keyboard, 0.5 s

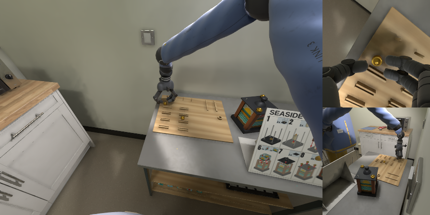R 26 577 686, 0 100 0, 93 0 36, 32, tips 0 -28 159, 15 26 160, -15 26 160. Base. Camera 610, 0 68 74, 100 0 0

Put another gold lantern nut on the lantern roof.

> f18 x1
